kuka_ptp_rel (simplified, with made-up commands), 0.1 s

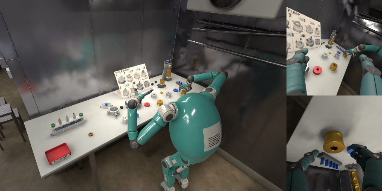R joints 105 98 -87 134 62 -76 7, 471 -360 54, 47 -27 -84, 50 87 0, 82, tips 0 -49 146, 12 51 147, -12 50 147. L joints 20 41 46 142 -76 68 -79, 375 235 239, 60 -80 -7, -71 -57 41, 126, tips 0 75 145, 12 -74 147, -12 -74 147. Torso joints 423. Base. Camera -654 872 960, 72 -44 -53, -50 -87 4

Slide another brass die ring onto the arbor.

R: PTP_REL {A1 -0.46, A2 -0.27, A3 -0.80, A4 0.01, A5 -1.11, A6 0.59, A7 0.69}
R: GRIP(69.5)
R: SET_index({index_x 0.0, index_y -4.0, index_z 0.0})
R: SET_middle({middle_x 0.0, middle_y -4.0, middle_z 0.0})
